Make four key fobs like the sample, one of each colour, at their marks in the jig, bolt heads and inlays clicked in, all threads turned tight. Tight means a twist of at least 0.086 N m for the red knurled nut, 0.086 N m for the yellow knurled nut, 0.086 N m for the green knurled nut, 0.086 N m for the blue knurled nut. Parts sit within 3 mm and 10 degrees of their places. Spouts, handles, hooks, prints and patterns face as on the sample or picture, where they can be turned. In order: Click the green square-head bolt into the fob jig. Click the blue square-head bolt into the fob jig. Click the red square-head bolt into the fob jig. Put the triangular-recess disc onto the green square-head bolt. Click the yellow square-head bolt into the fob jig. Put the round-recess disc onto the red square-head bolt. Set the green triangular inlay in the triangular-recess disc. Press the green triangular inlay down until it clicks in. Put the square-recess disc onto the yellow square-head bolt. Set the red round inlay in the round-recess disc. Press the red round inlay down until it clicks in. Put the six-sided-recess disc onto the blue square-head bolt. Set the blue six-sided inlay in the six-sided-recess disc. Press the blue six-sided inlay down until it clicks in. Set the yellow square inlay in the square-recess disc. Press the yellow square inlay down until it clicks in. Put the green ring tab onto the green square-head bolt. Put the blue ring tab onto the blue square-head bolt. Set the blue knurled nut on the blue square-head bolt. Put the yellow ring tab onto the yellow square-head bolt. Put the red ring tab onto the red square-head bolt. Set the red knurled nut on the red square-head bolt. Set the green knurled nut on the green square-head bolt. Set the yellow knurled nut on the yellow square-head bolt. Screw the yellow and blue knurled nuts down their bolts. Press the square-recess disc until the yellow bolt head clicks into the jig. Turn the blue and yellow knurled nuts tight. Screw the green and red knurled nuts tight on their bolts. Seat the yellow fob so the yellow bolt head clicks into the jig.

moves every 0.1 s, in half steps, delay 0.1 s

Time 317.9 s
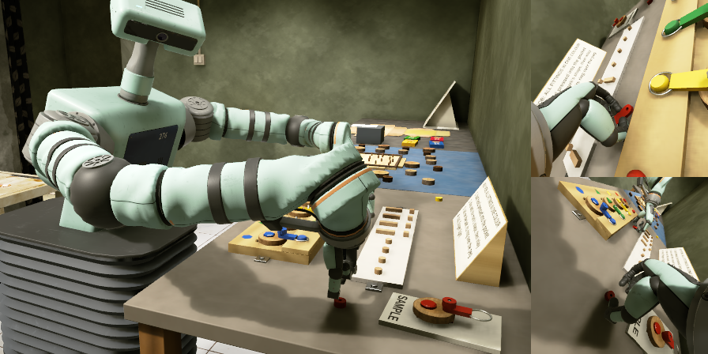C513 R524573392500600500539500592015t514520591i514558592m505536562e448536388 L550580479503600496450505586005t514474590i515450591m505463557e523541574

hold
L498502501
L498500501
L498498501
L498496501
L498492501
L499490503
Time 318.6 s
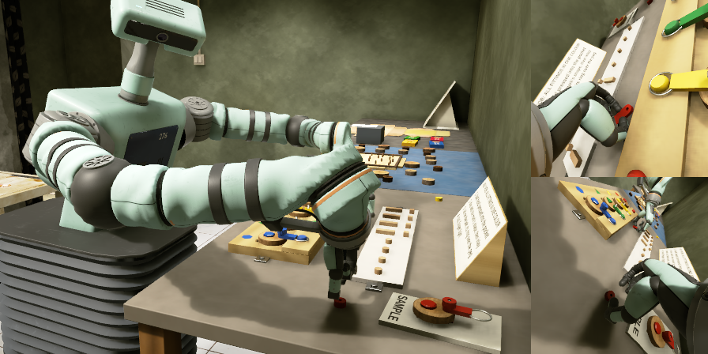C513 R524573392500600500539500592015t514520591i514558592m505536562e448537388 L550579479502600496450505586005t514474590i515450592m505463557e524541574

L497490504
L496492502
hold
hold
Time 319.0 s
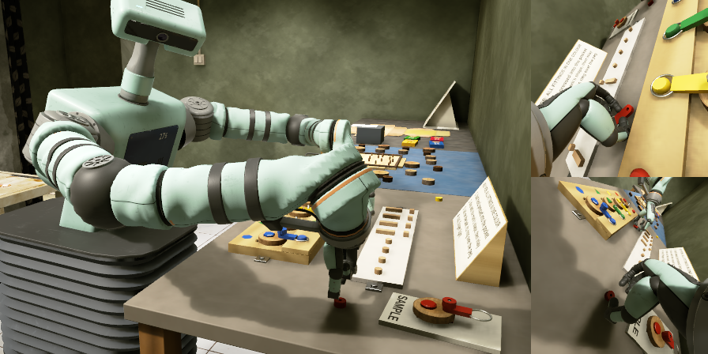C513 R524573392500600500539500592015t514520591i514558592m505536562e448536388 L550578479503600496450505586005t514474590i515450592m505463557e524540575

L498486501
L498472501
L497460504
L495454507500502500500
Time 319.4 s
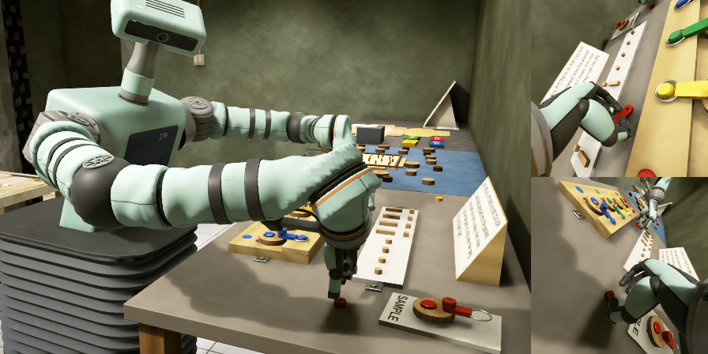C513 R524573392500600500539500592015t514520591i514558592m505536562e448536388 L550573480503600496450505586005t514474590i515450592m505463557e524538575

L487454515501510502500
L478460524501520502500
L473474531500536500500
L470488535500550500500
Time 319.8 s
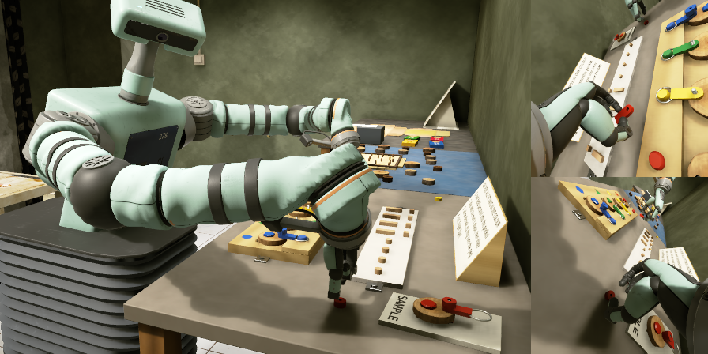C513 R524573392500600500539500592015t514520591i514558592m505536562e448536388 L546566484502600496464504593005t514474590i515450592m505463557e523534579

L471496536498556501500
L470498535498558501500
L470498535500558500500
L470500535501556502500
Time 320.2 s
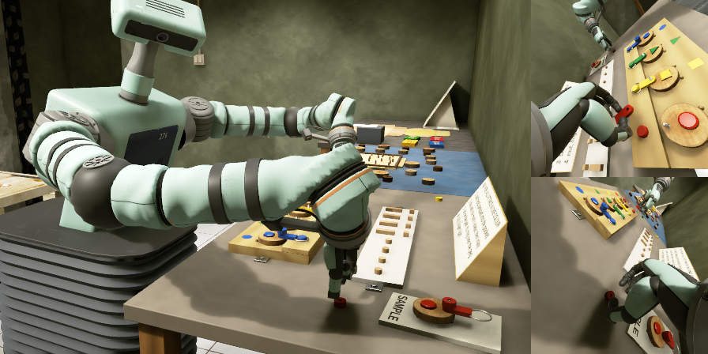C513 R524573392500600500539500592015t514520591i514558592m505536562e448536388 L540565491500600495501505600005t514474590i515450592m505463557e521536584

L473504531501550502500
L477506527500540500500
L483510519500524500500
L489512510
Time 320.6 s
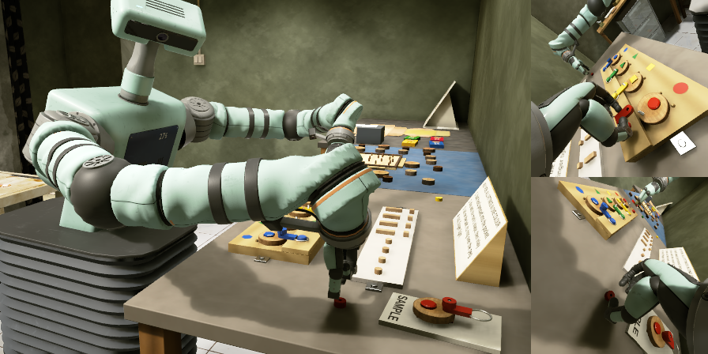C513 R525573392500600500539500592015t514520591i514558592m505536562e448536388 L535567497499600495535505594005t514474590i515450592m505463557e520539587

L494508505
hold
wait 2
L498498501503500501500
L498500501
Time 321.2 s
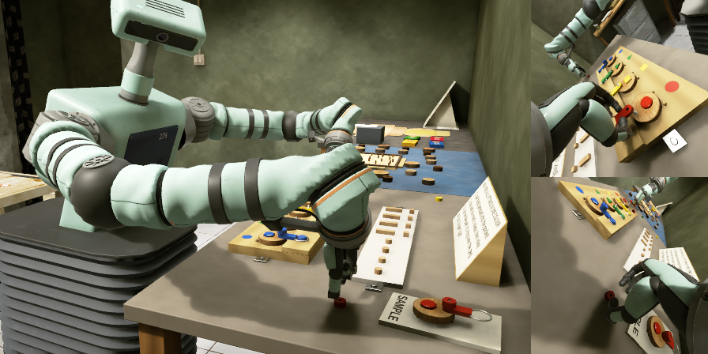C513 R524573392500600500539500592015t514520591i514558592m505536562e448536388 L534569498498600495535505593005t514474590i515450592m505463557e520539588

L498502501
L498502501
L498504501
L498504501
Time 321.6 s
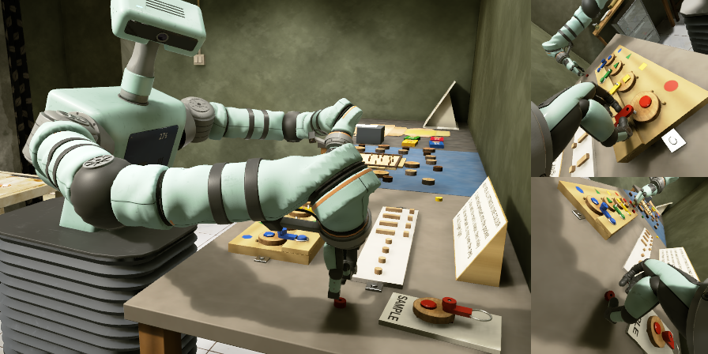C513 R524573392500600500539500592015t514520591i514558592m505536562e448536388 L534569498498600497535504593005t514474590i515450592m505463557e520540587

L498502501
hold
hold
hold
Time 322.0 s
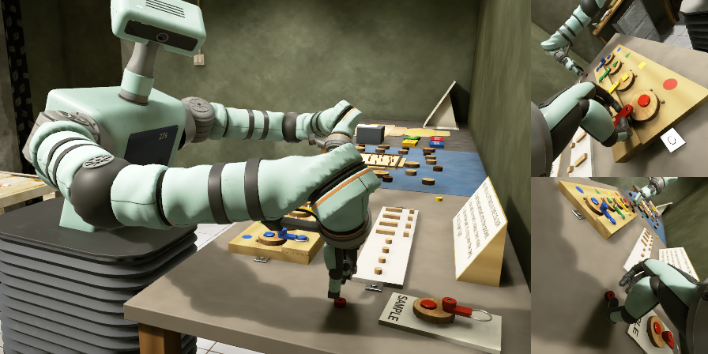C513 R524573392500600500539500592015t514520591i514558592m505536562e448536388 L534571498498600497535504593005t514474590i515450592m505463557e520540587

L498500501
L498506501
L496506502
L496504502
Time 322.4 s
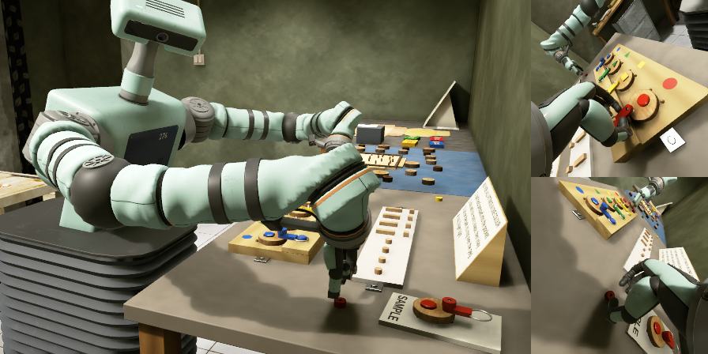C513 R524573392500600500539500592015t514520591i514558592m505536562e448536388 L534571498498600496535504593005t514474590i515450592m505463557e520541587

L498502501
hold
hold
hold
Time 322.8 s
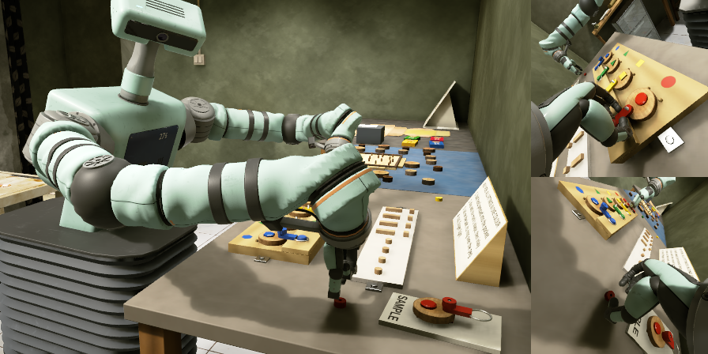C513 R524573392500600500539500592015t514520591i514558592m505536562e448536388 L534573498498600497535504593005t514474590i515450592m505463557e520541587

Lt500499500i500501499
Lt499500500i500501500
Lt500501500i500499500
Lt500502500i500498500
Lt500503500i500497500
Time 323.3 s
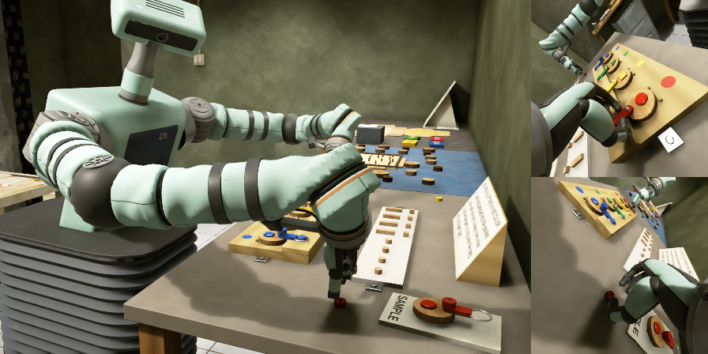C513 R524573392500600500539500592015t514520591i514558592m505536562e448536388 L534573498498600497535504593006t514475590i515449592m505463557e520541587

Lt500503500i500497500
Lt500503500i499494500m500500502
Lm500500504
Lm500500504
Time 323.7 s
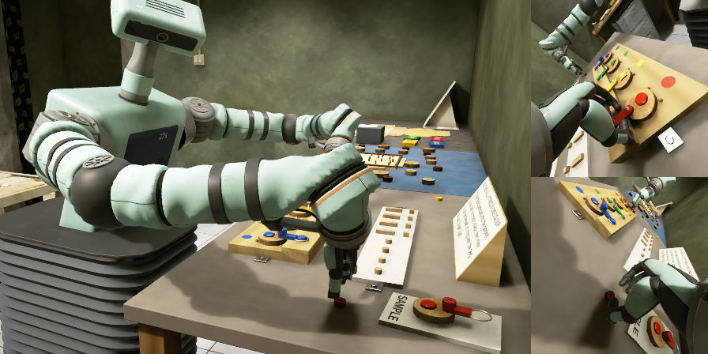C513 R524573392500600500539500592015t514520591i514558592m505536562e448536388 L534573498498600497535504593011t514478590i515446592m505464557e520541587

Lm500500503
L498492501
L498482501m500500501
L498476501
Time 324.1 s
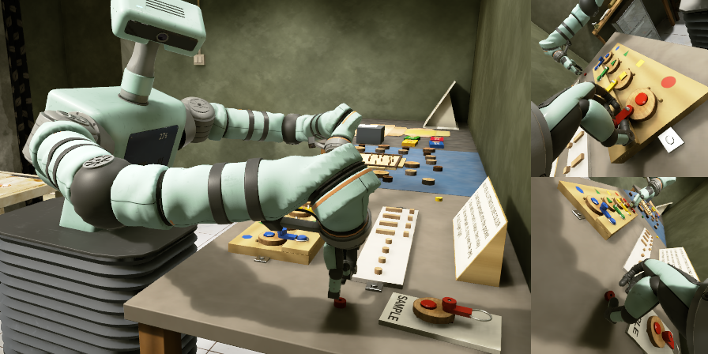C513 R525573392500600500539500592015t514520591i514558592m505536562e448536388 L534572498498600497535504594014t514479590i514442592m505464562e520540587

L498476501
L498482501
hold
hold
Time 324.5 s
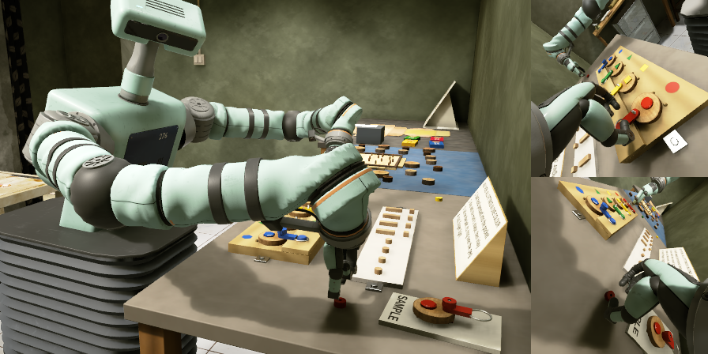C513 R524573392500600500539500592015t514520591i514558592m505536562e448536388 L534568498498600497535504593014t514479590i514442592m505464562e520539587

hold
hold
R498504501500498500500
R498512501500494500500
R499518503500492500500 L498496501
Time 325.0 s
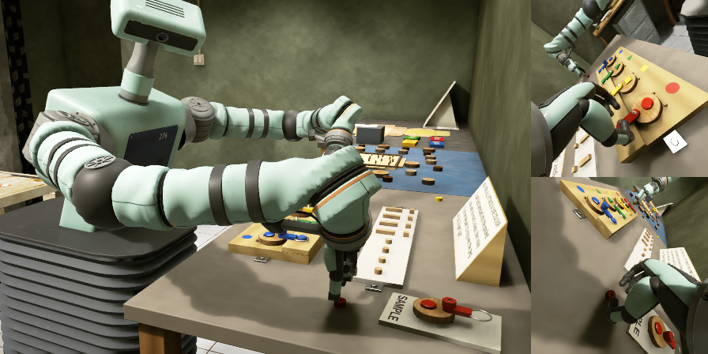C513 R525574392500600500538500593015t514520591i514558592m505536562e448537389 L534568498498600497535504593014t514479590i514442592m505464562e520539587

R499520503500494500500
R497516504
R496512502
hold
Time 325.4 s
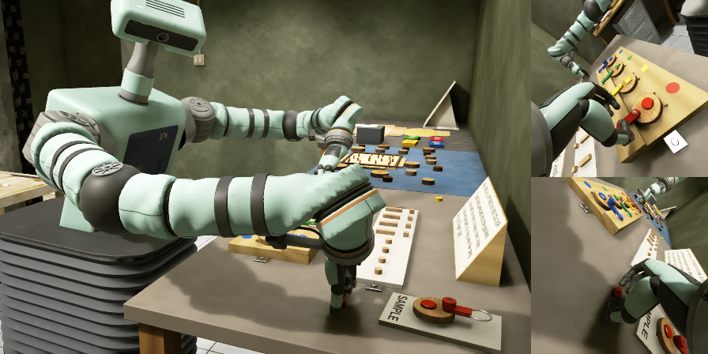C513 R525579392500600500534500594015t514520591i514558592m505536562e450539390 L534568498498600497535504593014t514479590i514442592m505464562e520539587

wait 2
Rt501505500i501495500
hold
Ri500495500
Ri500495500
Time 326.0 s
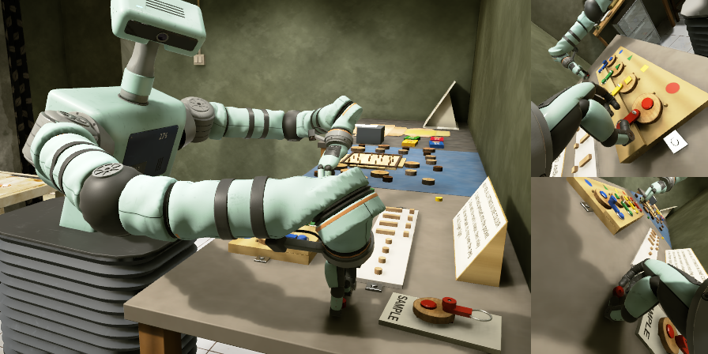C513 R525579392500600500534500594010t515523591i515555592m505536562e450539390 L534568498498600497535504593014t514479590i514442592m505464562e520539587

Rt500502500i501495500
Ri501495500
Rt499499499i500499499
Rt500500499m500500499
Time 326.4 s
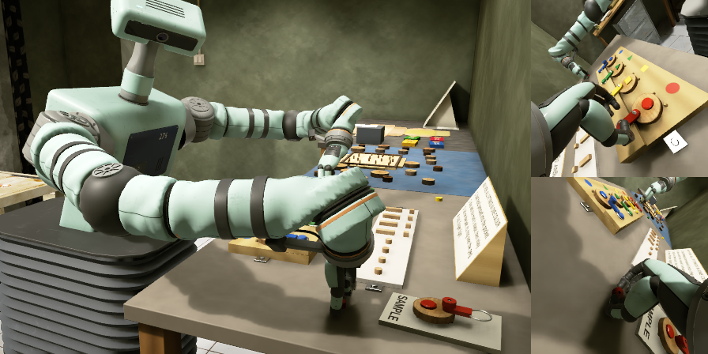C513 R525579392500600500534500594006t515525591i515551592m505536562e450539390 L534568498498600497535504593014t514479590i514442592m505464562e520539587

Rt500503499i500498499m500500498
hold
Rm500500498
hold
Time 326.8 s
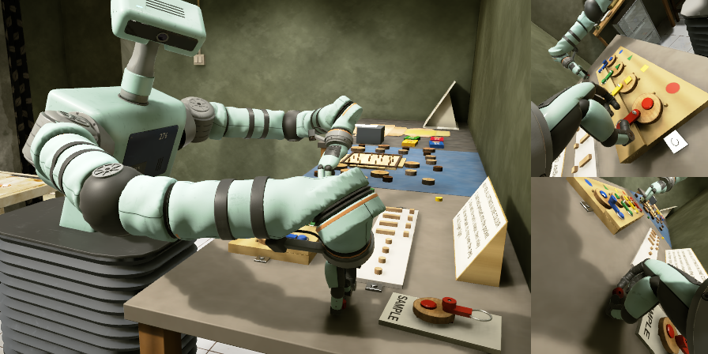C513 R525579392500600500534500594006t515525591i515551592m505536560e450539390 L534568498498600497535504593014t514479590i514442592m505464562e520539587

hold
R496476502m500501499 L503482507t500501500i500499499
R496454506 L511468517
R498438523 L527468538i500499500
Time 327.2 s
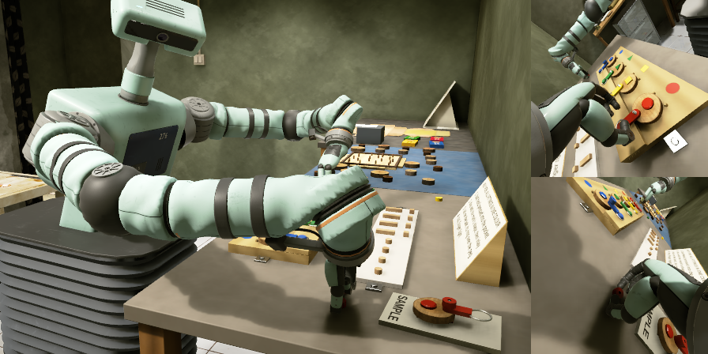C513 R525576392500600500534500594006t515525591i515551592m505537558e450537390 L535566499498600497535504593014t514480590i514442591m505464562e520537588

R499432545 L543476557
R502446572 L554486570502502499500
R503466594 L558492574
R503482603502502499500 L559496576504502498500
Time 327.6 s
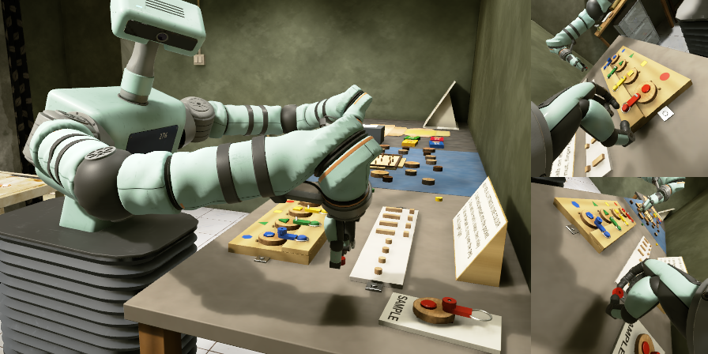C513 R525565404500600499534501594006t515525591i515551592m505537558e449534389 L545562511498600497536504593015t514480590i514441592m505464562e518534593

R502492606 L560498578
R502498606e517504512 L559498576
R502498606502502499500 L561498575502502499500
R503498607 L561504575504502498500
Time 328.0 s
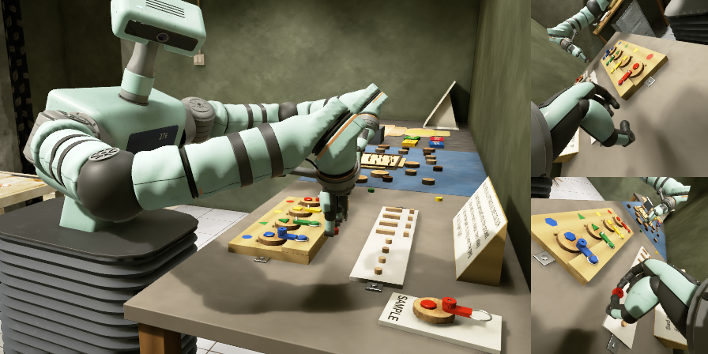C513 R526564424500600499535500594006t515525591i515551592m505537558e450534390 L557562526498600498537503593015t514480590i514441592m505464562e517533596

R503498607 L556514570503502496500
R502498606 L543530557503502496500
R502498606501502502500 L529542542504502498500
R502496606 L515542522
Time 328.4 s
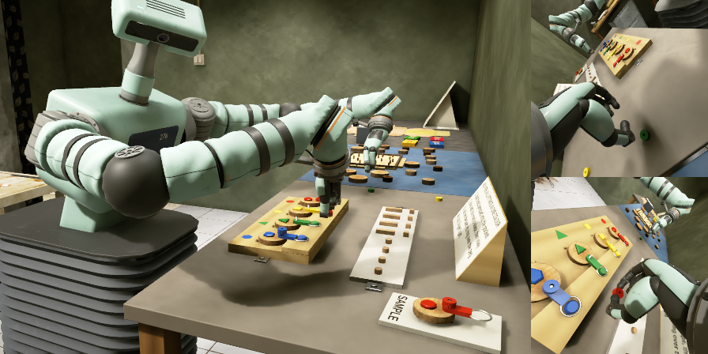C513 R528564447500600500536500593006t515525591i515551592m505537558e457535395 L570566541499600498538502592015t514480590i514441592m505464562e517534594

R501496604 L503534507
R501496604501502497500 L498516501
R503498603 L497502499
R503496603
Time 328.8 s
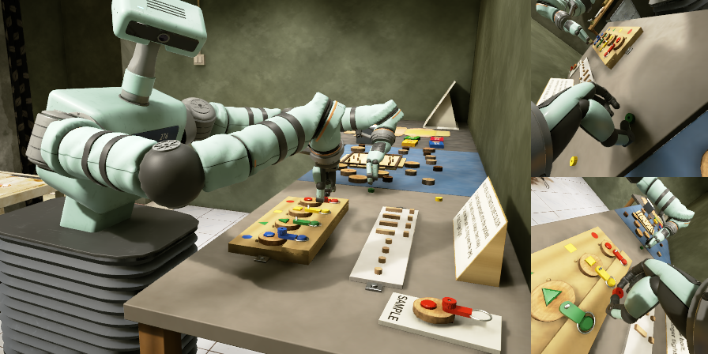C513 R529564471500600499538501593006t515525591i515551592m505537558e466534405 L572573544499600500539501592015t514480590i514441592m505464562e518537593

R502498601
R500504591502502499500
R499512576
R500516551
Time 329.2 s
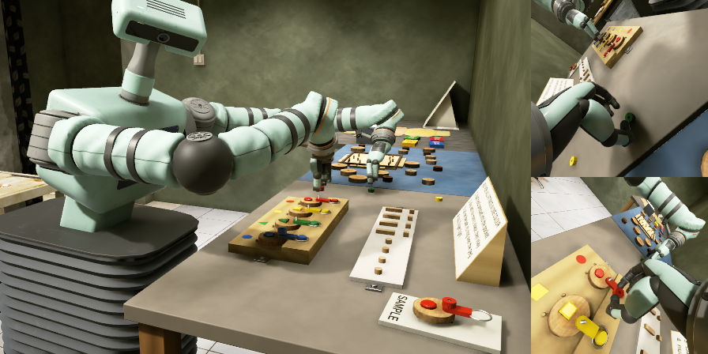C513 R530565495500600500539501592006t515525591i515551592m505537558e476533421 L572573544500600500539500592015t514480590i514441592m505464562e518537593

R500520527
R498514510
hold
hold
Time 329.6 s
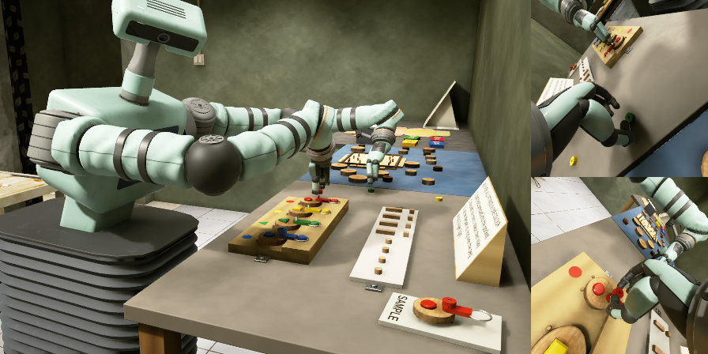C513 R531569501500600500539500592006t515525591i515551592m505537558e477535423 L572573544500600500539500592015t514480590i514441592m505464562e518537593

hold
hold
R498496496
R497496495 L496496495
hold
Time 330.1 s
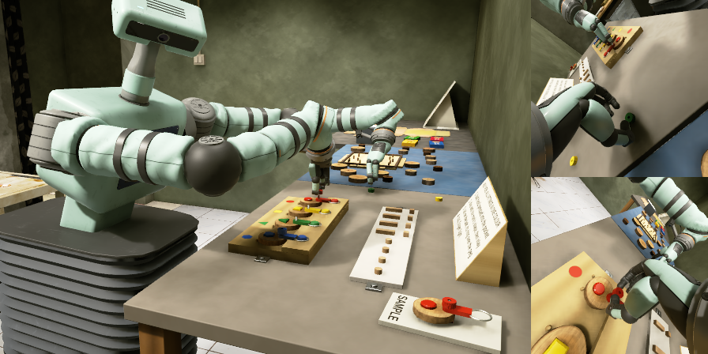C513 R531569501500600500539500592006t515525591i515551592m505537558e477535423 L572573544500600500539500592015t514480590i514441592m505464562e518537593

hold
L496496500
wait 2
R496498497
R498500496
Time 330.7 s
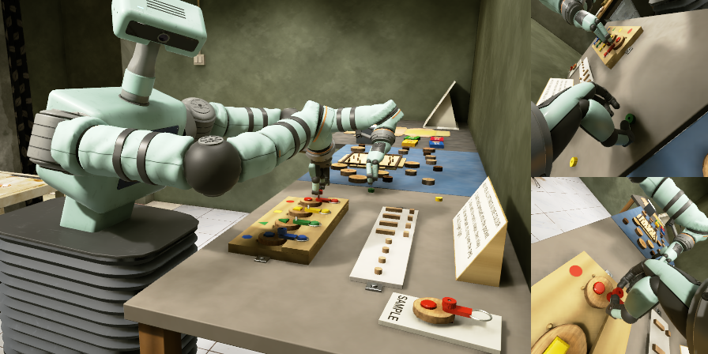C513 R530569500500600500539500592006t515525591i515551592m505537558e477535423 L572573544500600500539500592015t514480590i514441592m505464562e518537593

R498500496
R497502499
R497504499
R497504499
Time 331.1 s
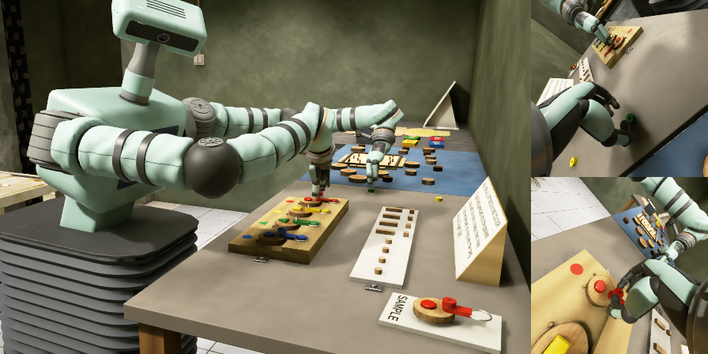C513 R531570500500600500539500592006t515525591i515551592m505537558e476536423 L572573544500600500539500592015t514480590i514441592m505464562e518537593

R497502499
hold
hold
hold
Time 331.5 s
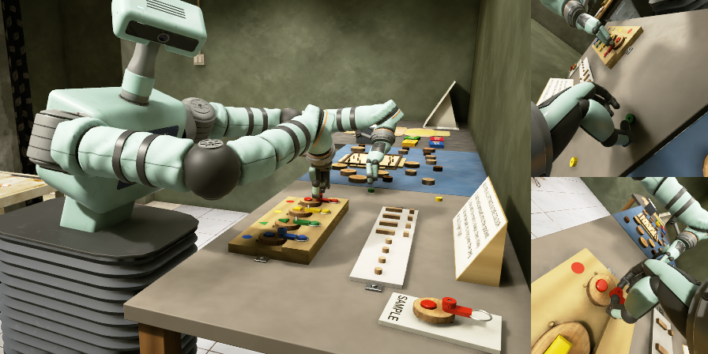C513 R531571500500600500539500592007t515524591i515551592m505537558e476537423 L572573544500600500539500592015t514480590i514441592m505464562e518537593

Rt500501499i500499499
Rt500500499i500499500
Rt500499500i500501500
Rt500498500i500502500
Rt500497500i500503500
Rt499497500i499503500
Rt499496500i499506500m500500502
Rt499498500m500500503
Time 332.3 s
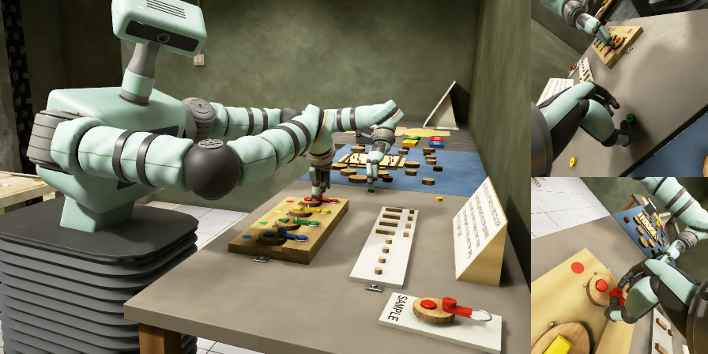C513 R531571500500600500539500592012t514521591i514554592m505537558e476537423 L572573544500600500539500592015t514480590i514441592m505464562e518537593

hold
Rm500500502
R496492500
R496486500
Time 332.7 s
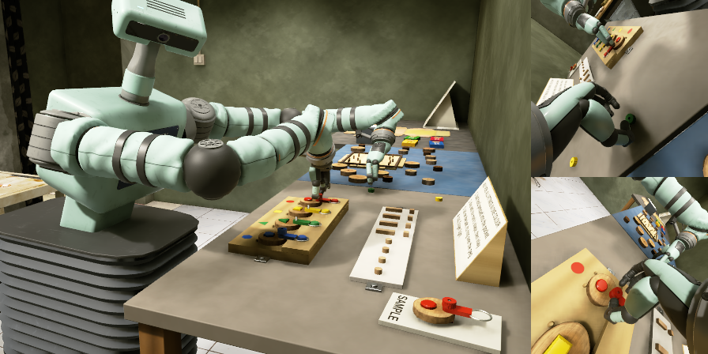C513 R531570500500600500539500592016t514520591i514559592m505537562e476536423 L572573544500600500539500592015t514480590i514441592m505464562e518538593

R497482499
R497482499m500500501
R497484499
hold
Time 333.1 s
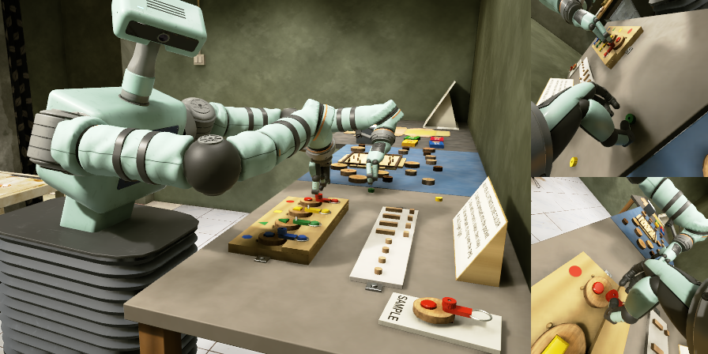C513 R531567500500600500539500592016t514520591i514559592m505537562e477534423 L572573544500600500539500592015t514480590i514441592m505464562e518537593

hold
hold
L496504500500496500500
L496510500500492500500
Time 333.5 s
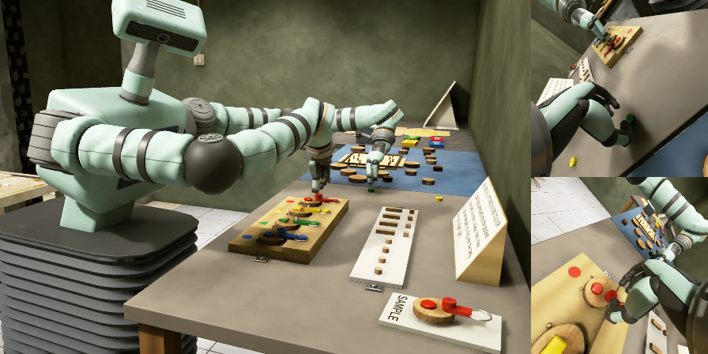C513 R531567500500600500539500592016t514520591i514559592m505537563e477534423 L572574544500600500538500592015t514480590i514441592m505464562e518537593

L496516500500490500500
L496520502502488499500
L496518500
L496512500
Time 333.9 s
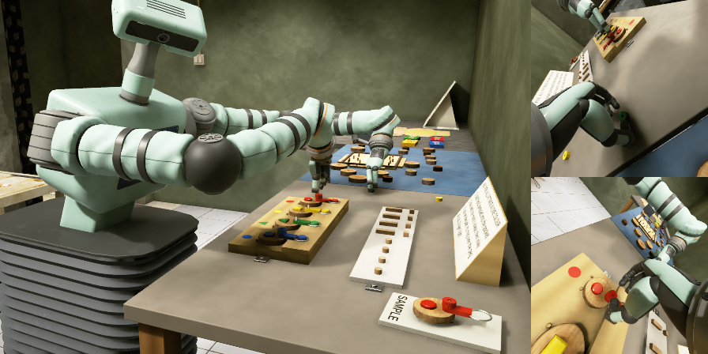C513 R531567500500600500539500592016t514520591i514559592m505537563e477534423 L572578544500600501531500595015t514480590i514441592m505464562e516539596

hold
L497498499
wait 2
Lt501495500i501505500
hold
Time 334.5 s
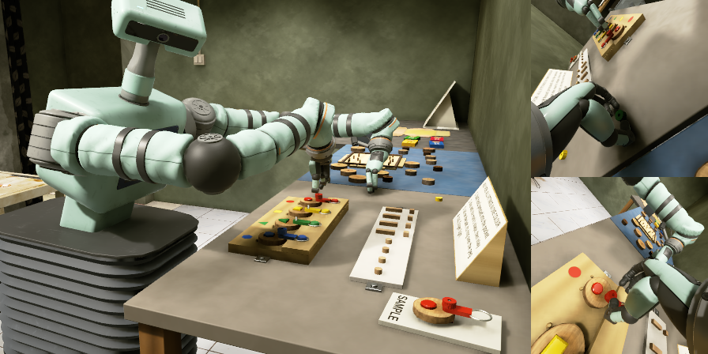C513 R531567500500600500539500592016t514520591i514559592m505537563e477534423 L572579544500600500531500595015t514480590i514441591m505464562e516540596

Li500505500
Li500504500
Lt500499500i500504500
Lt500498500i501504500
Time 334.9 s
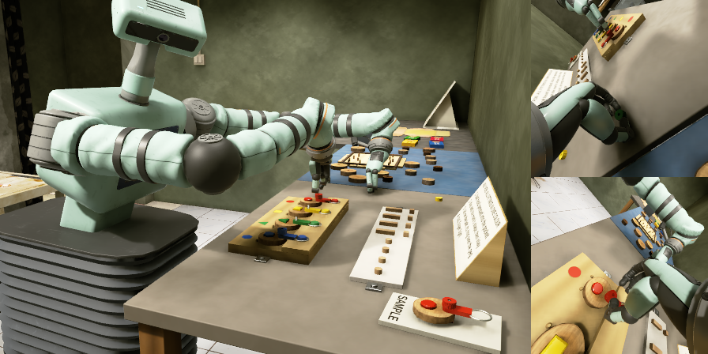C513 R531567500500600500539500592016t514520591i514559592m505537563e477534423 L572580544500600500531500595007t515475590i515447591m505464562e516540596

Lt500502500i500500501
Lt500500499i500500499m500500499
Lm500500498
Lt500498500i500502500
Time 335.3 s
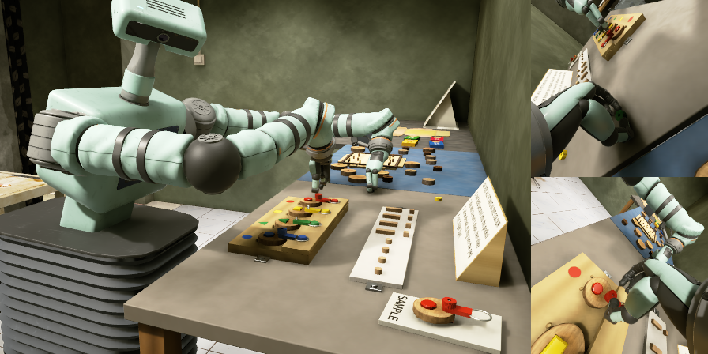C513 R531567500500600500539500592016t514520591i514559592m505537563e477534423 L572580544500600500531500595007t515476590i515448591m505464562e516540596

Lt500498500m500500498
Lm500500498
hold
R496488497 L497486499t500498499
